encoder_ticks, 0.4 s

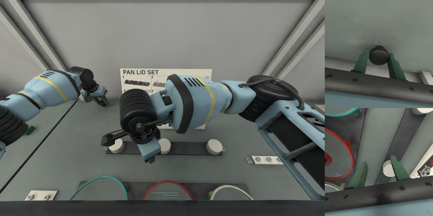R joints 112 5 -87 112 -90 94 -14, 330 50 123, 0 0 -100, 86 51 0, 52. L joints 102 38 -82 55 79 -76 17, 672 369 38, 18 0 -98, 1 100 0, 40. Torso joints 434. Base. Head 0 46. Camera 180 -1 495, 70 0 -72, 0 -100 0
3324,2105,1063,3319,1025,3114,1889,52,3214,2475,1120,2674,2945,1179,2238,40,434,0,0,2048,2047,2571

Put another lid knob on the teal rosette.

3325,2105,1063,3319,1025,3114,1890,52,3189,2518,1122,2756,2935,1184,2278,1,434,0,0,2048,2047,2570
